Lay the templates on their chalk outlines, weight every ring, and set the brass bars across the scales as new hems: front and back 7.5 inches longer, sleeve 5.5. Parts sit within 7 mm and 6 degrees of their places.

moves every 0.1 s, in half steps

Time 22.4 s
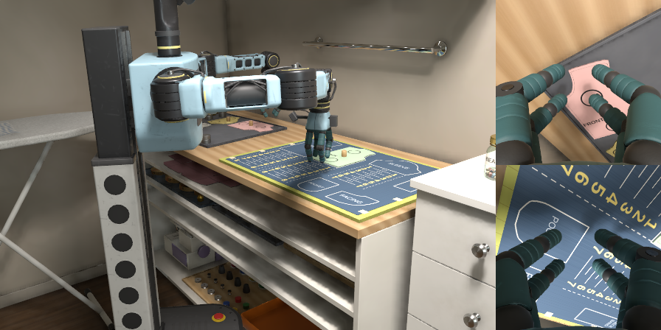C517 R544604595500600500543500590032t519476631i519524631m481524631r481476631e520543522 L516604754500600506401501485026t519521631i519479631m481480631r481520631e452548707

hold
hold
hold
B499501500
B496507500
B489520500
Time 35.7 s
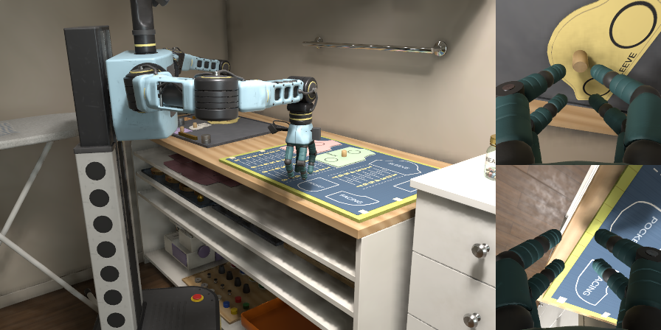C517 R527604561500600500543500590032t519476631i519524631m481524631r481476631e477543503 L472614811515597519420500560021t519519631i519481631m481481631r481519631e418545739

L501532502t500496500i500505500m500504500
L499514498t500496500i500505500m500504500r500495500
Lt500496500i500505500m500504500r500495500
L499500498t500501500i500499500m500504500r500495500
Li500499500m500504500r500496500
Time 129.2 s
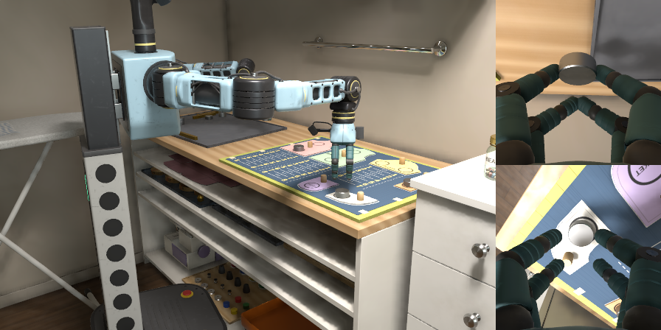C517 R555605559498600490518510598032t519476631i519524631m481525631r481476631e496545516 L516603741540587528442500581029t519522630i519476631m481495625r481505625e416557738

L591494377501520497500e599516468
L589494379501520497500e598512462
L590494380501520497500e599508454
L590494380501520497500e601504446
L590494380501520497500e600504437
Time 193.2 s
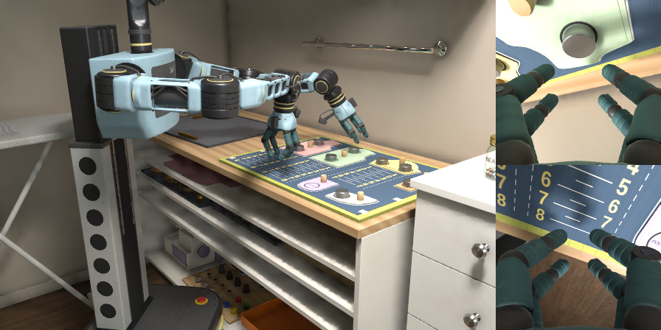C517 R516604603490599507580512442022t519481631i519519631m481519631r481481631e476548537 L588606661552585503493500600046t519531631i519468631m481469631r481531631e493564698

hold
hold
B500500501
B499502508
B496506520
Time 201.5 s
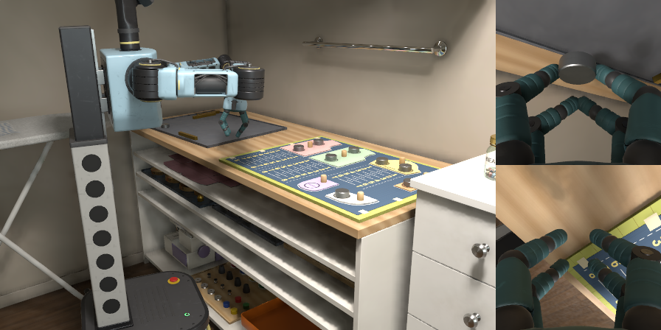C517 R479604676489599501599512490022t519481631i519519631m481519631r481481631e494550599 L483604816522587544411499546029t519522630i519476631m481495626r481505626e400559763

L593492381497536499500r500483490e543508488
L591492382499536498500e550512485
L593492381499536498500e554514480
L594492382501536497500e557510478
L592492384502536496500
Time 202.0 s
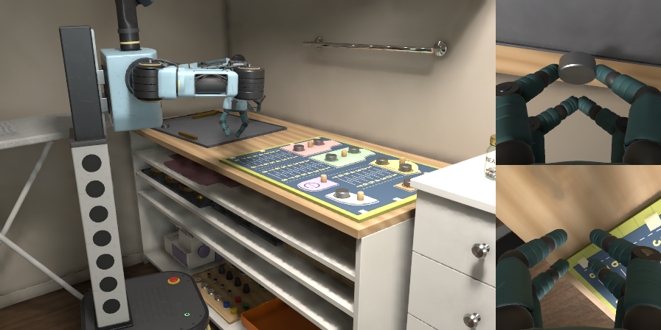C517 R479604676488599501599512490022t519481631i519519631m481519631r481481631e494549599 L504603790534587536427500568029t519522630i519476631m481495625r481505626e410561760

L587492390504534495500
L578492398504532495500
L560494421502524496500
L539494444502516499500
L519494470502510499500
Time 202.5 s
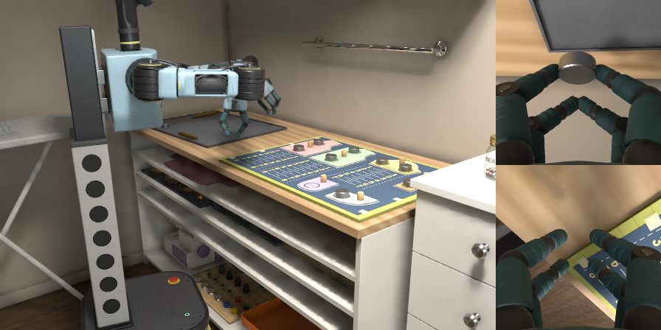C517 R479604676488599501599512490022t519481631i519519631m481519631r481481631e494549599 L520602770542585530442500582029t519522630i519476631m481495625r481505626e421563755

L507496485
hold
hold
hold
B501497498
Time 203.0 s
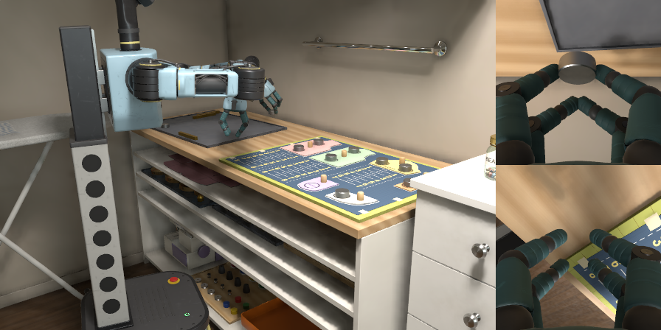C517 R479604676488599501599512490022t519481631i519519631m481519631r481481631e494549599 L522602768544585529444500583029t519522630i519476631m481495625r481505626e421563754

B504487491
B508474482
B511460473
B514450465
B515442460
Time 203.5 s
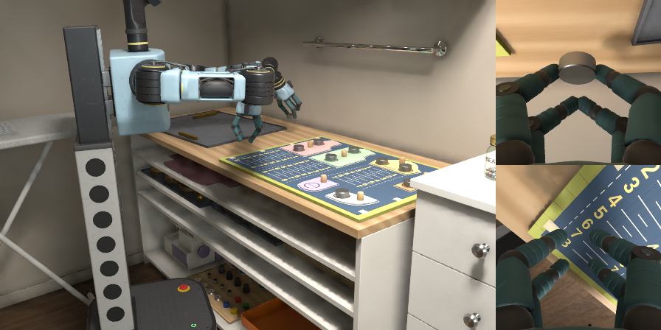C517 R493604652488599502598512481022t519481631i519519631m481519631r481481631e500550578 L544602740546585525452500588029t519522630i519476631m481495625r481505626e439563738

B516439457
B516439458
B515444460
B513451465
B511461472
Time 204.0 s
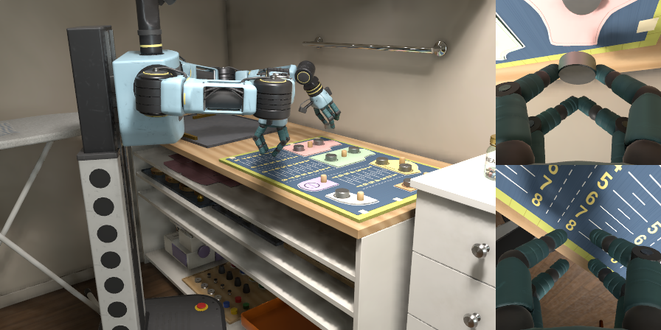C517 R510604611489599504594512468022t519481631i519519631m481519631r481481631e507549537 L573602692549585519465500594029t519522630i519476631m481495625r481505626e470563704

B508473482
B504487491
B504493494
B511489490
B521479481
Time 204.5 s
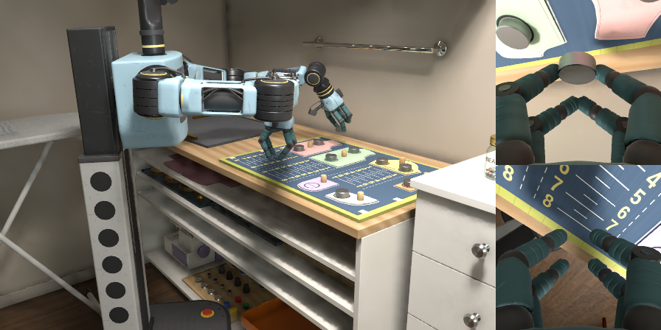C517 R515603602490599503593511464022t519481631i519519631m481519631r481481631e509549524 L581601679550585516469501595029t519522630i519476631m481495625r481505626e480563693

B530468472
B537460464
B541454460
B542452459
B542453459
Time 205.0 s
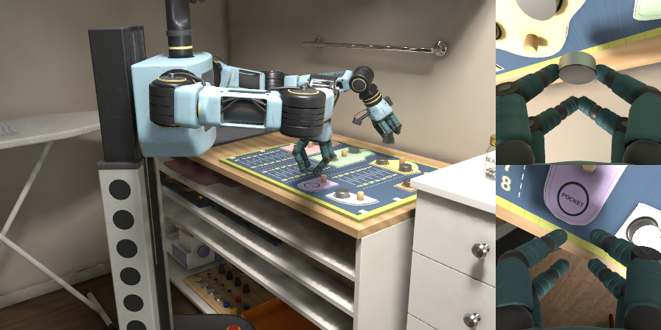C517 R538604565490599506587512452022t519481631i519519631m481519631r481481631e519550493 L614602633551585510482500598029t519522630i519476631m481495625r481505626e513563664

B540456461
B535461465
B528469473
B520478481
B511489490
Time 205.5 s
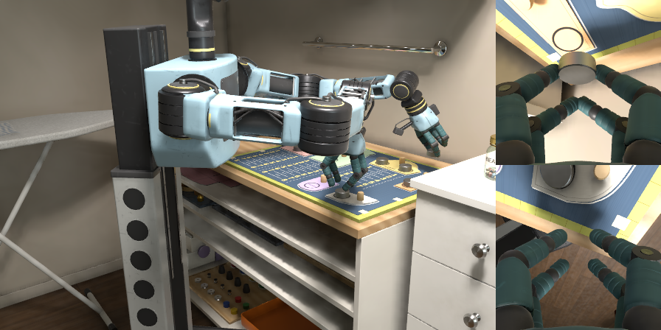C517 R551604536490599507581512443022t519481631i519519631m481519631r481481631e526549464 L634602596552585505492499600029t519522630i519476631m481495625r481505626e538563635

hold
hold
hold
hold
hold
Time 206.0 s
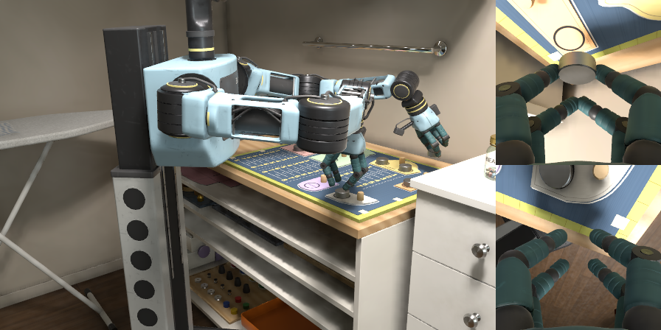C517 R551604537490599507581512443022t519481631i519519631m481519631r481481631e526549463 L634602597552585504492500600029t519522630i519476631m481495625r481505626e539563634

R499500496
hold
hold
hold
hold
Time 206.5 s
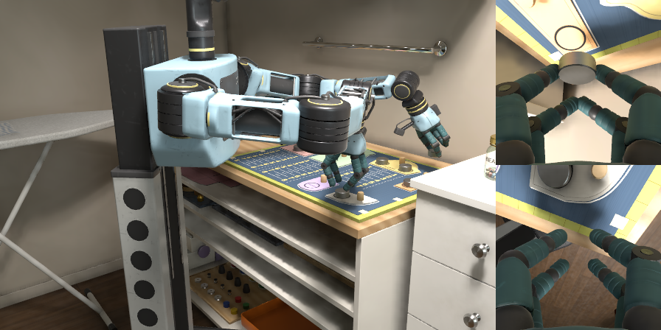C517 R551604537490599507581512443022t519481631i519519631m481519631r481481631e526549463 L634602597552585504492500600029t519522630i519476631m481495625r481505626e539563634

L505524489
L512550482
L523566484
L526562492
L519546499
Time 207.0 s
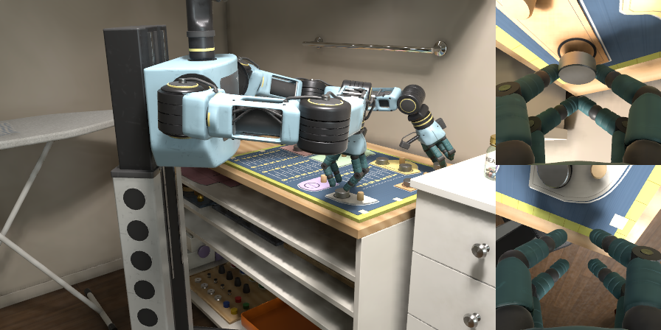C517 R551604537490599507581512443022t519481631i519519631m481519631r481481631e526549463 L638613595552585504492500600029t519522630i519476631m481495625r481505626e541566629

L507532500t500482494i500531486m500513493r500487493
L500516500t500494499i500511497m500504498r500496498
Lt500501500i500499500m500499500r500501500
Lt500503500i500497500m500497500r500503500
Lt500504499i500495500m500495500r500505500
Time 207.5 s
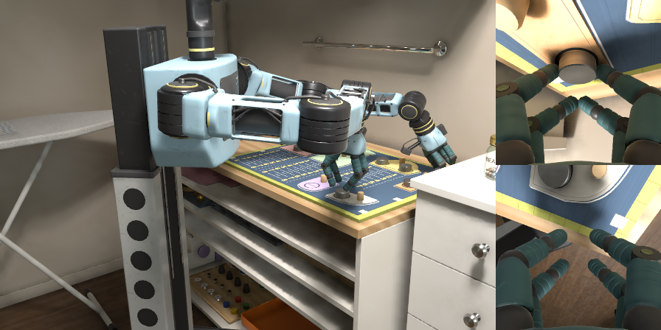C517 R551604537490599507581512443022t519481631i519519631m481519631r481481631e526549463 L639616595552585504492500600035t519525631i519473631m481492626r481508626e541567627

Lt500510500i500490500m500482503r500518503
Li500492500m500480504r500520504
Lt500504501i500498500m500482504r500518504
Lm500489502r500511502
Lm500494501r500506501
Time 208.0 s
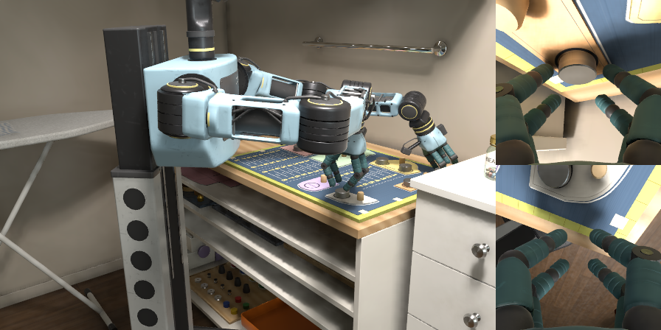C517 R551604537490599507581512443022t519481631i519519631m481519631r481481631e526549463 L639616595552585504492500600048t519532631i519468631m481472630r481529630e541567627

Lm500496501
Lr500502501
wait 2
L498492497
L498484497
L496470498
L494458499t500495500i500505500m500505500r500495500
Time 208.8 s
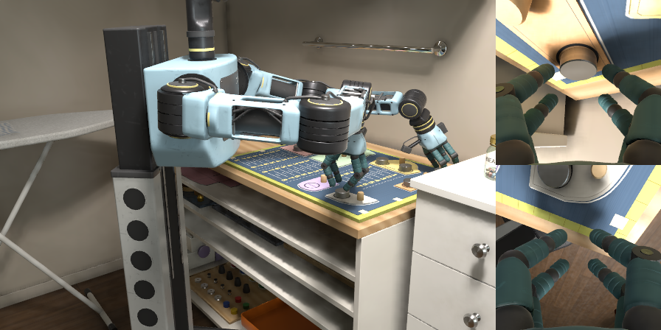C517 R551604537490599507581512443022t519481631i519519631m481519631r481481631e526549463 L639614595552585504492500600047t519532631i519468631m481469631r481531631e541567627

L485448493499500506500
L471446486499500513500t500495500i500505500m500505500r500495500
L443460474498500526500t500498500i500502500m500501500r500498500
L417476460498500536500t500493498i500510498m500509498r500490498
L393488450496500547500t500498500i500503500m500503500r500497500
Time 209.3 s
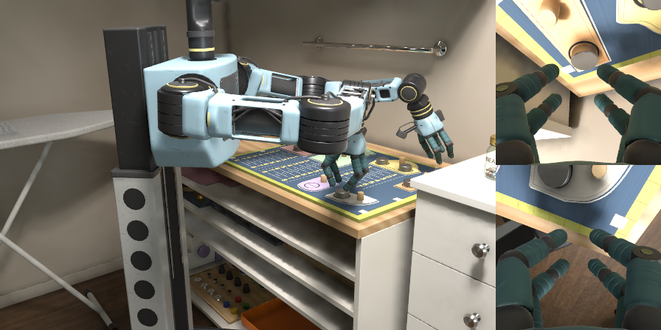C517 R551604537490599507581512443022t519481631i519519631m481519631r481481631e526549463 L631605591542591503492500600035t519525631i519474631m481474631r481525631e542563628

L382492445497500553500t500494499i500509498m500509498r500491498
L382494445496498554500t500501501i500499501m500499501r500502501
L391496446496498551500e510496479
L415498457497498541500r500504501
L439498471498500528500i500498500
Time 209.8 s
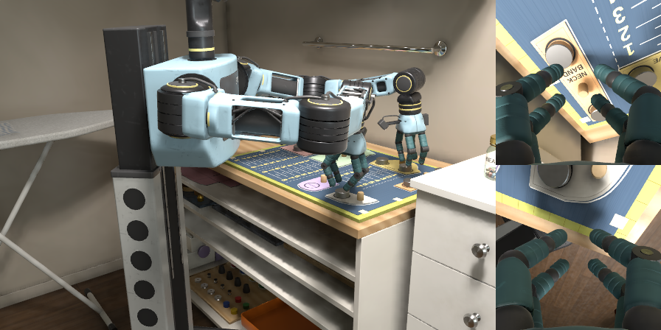C517 R551604537490599507581512443022t519481631i519519631m481519631r481481631e526549463 L607604580507600501491500600030t519523631i519477631m481477631r481523631e543563626

L467498484499500516500m500499500
hold
hold
L497498499
hold
hold
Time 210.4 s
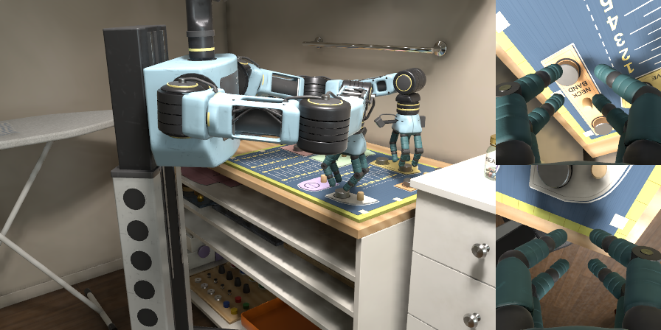C517 R551604537490599507581512443022t519481631i519519631m481519631r481481631e526549463 L603604578500600500491500600031t519524631i519476631m481476631r481524631e543563625

B497503507
B492508518
B486514532
B480519544
B475524555
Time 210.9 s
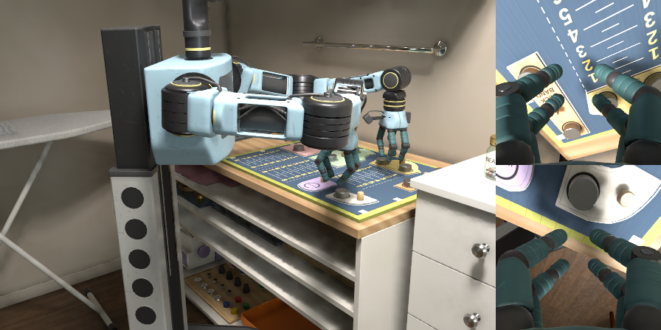C517 R547604550490599506586512450022t519481631i519519631m481519631r481481631e528549475 L595604596500600500483500599031t519524631i519476631m481476631r481524631e532563638

B471527564
B468530571
B465532576
B464533578
B464533579
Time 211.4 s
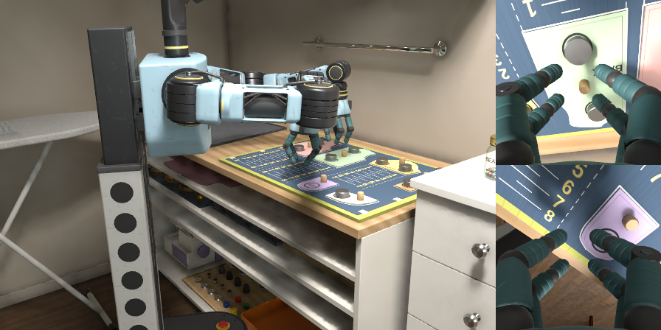C517 R528604592489599503596512473022t519481631i519519631m481519631r481481631e529549514 L562604648500600500458500591031t519524631i519476631m481476631r481524631e490563673

B465532577
B467530572
B470527564
B475523556
B480519545
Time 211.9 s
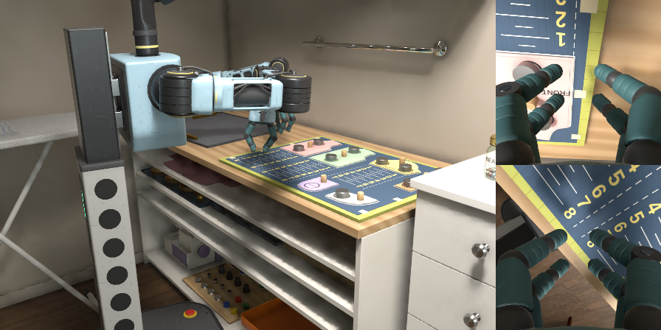C517 R499604626489599500599511498022t519481631i519519631m481519631r481481631e520549550 L518604689501600500437500578031t519524631i519476631m481476631r481524631e443563694

B486514533
B491509520
B497504509
B502505509
B507511520
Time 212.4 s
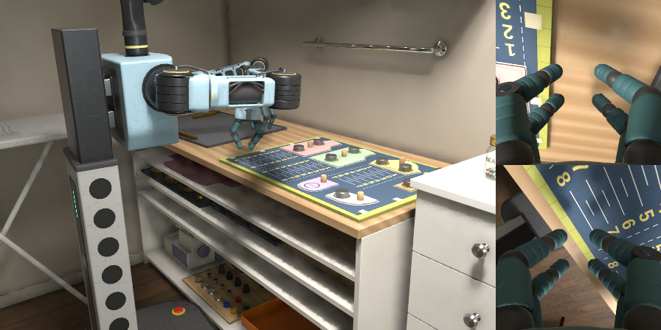C517 R490604634488599499599512506022t519481631i519519631m481519631r481481631e516549561 L505604698500600500431500573031t519524631i519476631m481476631r481524631e429563699

B510519534
B513526547
B516533557
B518538566
B519541572
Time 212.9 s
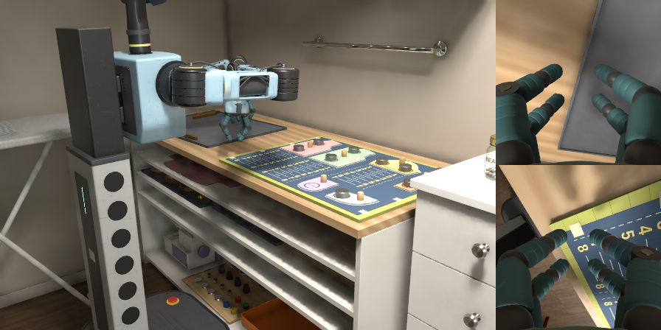C517 R478604664488599497597512523022t519481631i519519631m481519631r481481631e517549596 L482604730500600500420500560031t519524631i519476631m481476631r481524631e407563717

B520543577
B521545579
B520544578
B519542575
B518539569
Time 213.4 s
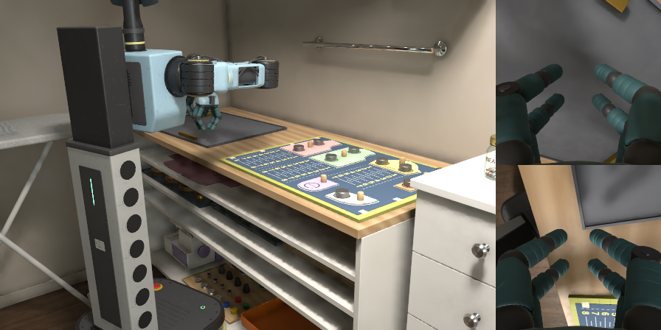C517 R449604705490599494586512549022t519481631i519519631m481519631r481481631e505549651 L434605770500600500406500535031t519524631i519476631m481476631r481524631e366563736

B517535561
B514529552
B511523541
B508516528
B505508514
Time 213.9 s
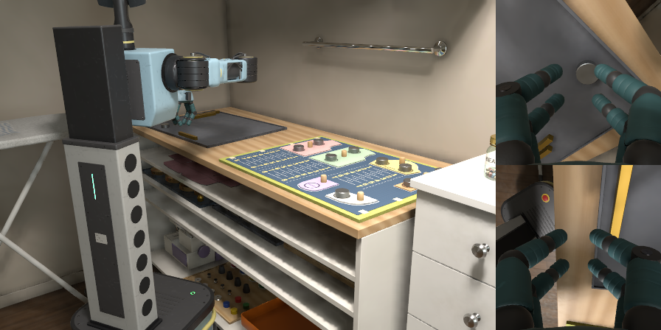C517 R425604726491599492577512563022t519481631i519519631m481519631r481481631e491549682 L399604787500600500402500518031t519524631i519476631m481476631r481524631e338563742

hold
hold
hold
hold
hold
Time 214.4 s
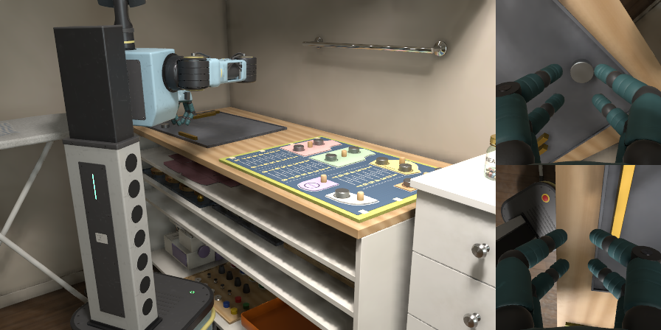C517 R425604727491599492576512564022t519481631i519519631m481519631r481481631e490549684 L398604787500600500402500517031t519524631i519476631m481476631r481524631e337563742

hold
hold
R502498499
R505498511 L500498500
R511500526 L499498503
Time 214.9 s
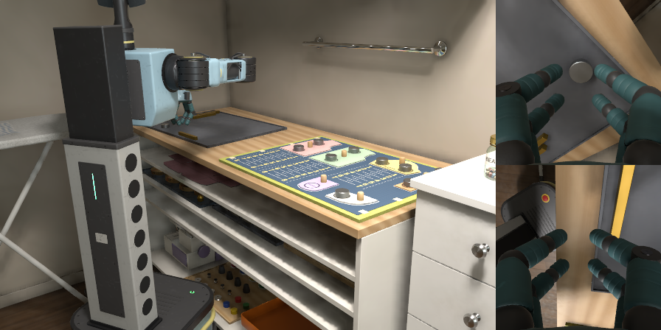C517 R425604727491599492576512564022t519481631i519519631m481519631r481481631e490549684 L398604787500600500402500517031t519524631i519476631m481476631r481524631e337563742

R520500554500502500500 L498498508500502500500
R528500573 L500498510
R527498571 L500498510
R521498556502502499500 L500498507
R511498531 L499498503
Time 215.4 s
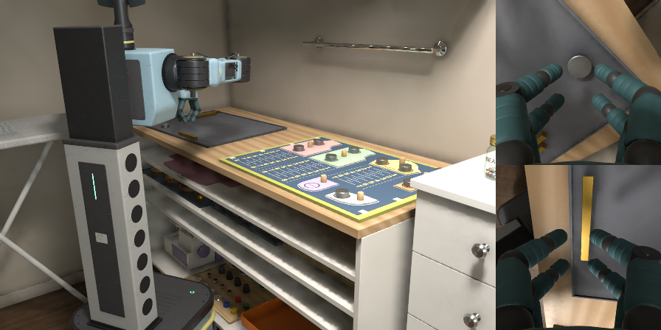C517 R430604741491599492577512563022t519481631i519519631m481519631r481481631e484549687 L398604790500600500402500518031t519524631i519476631m481476631r481524631e339562742

R505498511
hold
hold
R498532497501502502500 L499530498
R494562495 L500562500t500498500i500501500m500502500r500498500
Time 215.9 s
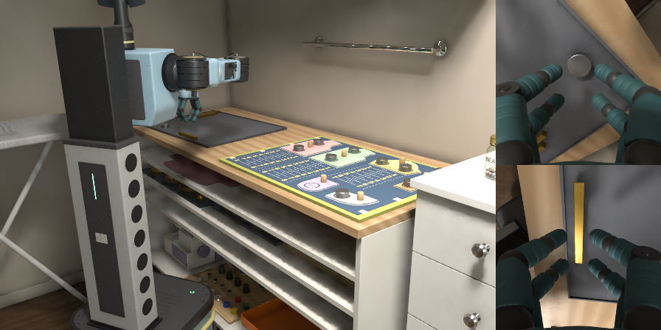C517 R430605742491599493577512562022t519481631i519519631m481519631r481481631e484550687 L398605790500600500402500518031t519524631i519476631m481476631r481524631e339563742

R493580493 L500580500500502500500t500499500m500501500r500499500
R494572492t500506500i500495500m500495500r500505500e493528500 L502572499t500494500i500505500m500505500r500494500
R495552493 L501552497t500494500m500505500
R498534494t500506500i500495500m500495500r500505500 L499534496t500494500i500505500m500505500r500494500
R499518496t500506500i500495500m500495500r500505500 Lt500494500i500505500m500505500r500494500
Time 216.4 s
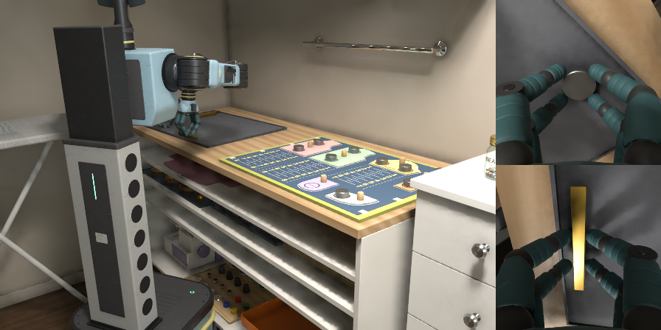C517 R429619742491599493578512562012t519487631i519515631m481515631r481486631e483556687 L398619790500600500402500519020t519517631i519481631m481481631r481518631e339568741

Rt500501500i500495500m500499500r500505500 Lt500494500i500505500m500505500r500494500
Rt500506497i500492497m500492497r500507497 Lt500499500i500505500m500501500r500499500
Rt500516491i500476488m500477488r500523488 Lt500494497i500509497m500509496r500491496
Rt500526485i500464476m500464477r500536476 Lt500483491i500524488m500526487r500475487
Rt500528483i500461472m500461472r500538472 Lt500474485i500536477m500538477r500463476
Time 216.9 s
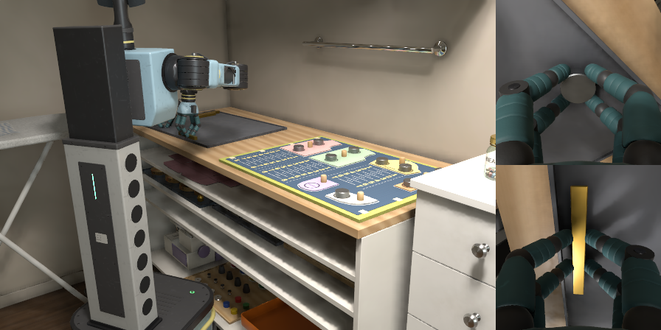C517 R429620741491599493578512562008t519489630i519513631m481512630r481488630e483556687 L398620790500600500402500519011t519512630i519485631m481484631r481515631e339568740

Lt499474485i500538474m500540474r500460473
R502494499t500526484 L501494497t498477487m500539474r500461473
R502488499r500537473 L501486497r500461472
R501470497 L501470497t498478487r500462473
R499450496 L501450497m500537474
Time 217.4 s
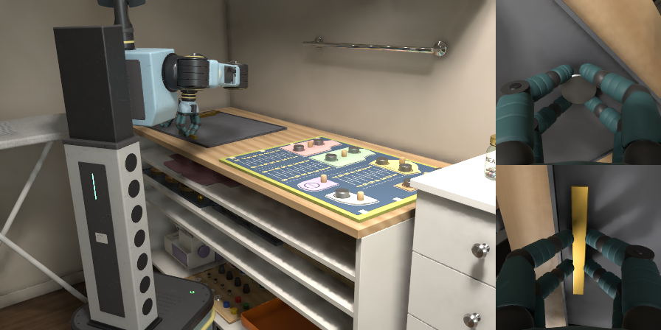C517 R429619742491599493578512562007t519489630i519513631m481512630r481489630e483556687 L398619790500600500402500519003t521508628i519488630m481486630r481514630e339568741

R505432494 L505432489
R516422491 L513422479500502500500
R539434483500502500500 L527434458500506500500
R563460472 L545460431500512500500
R586484463e567490456 L561484405501516502500
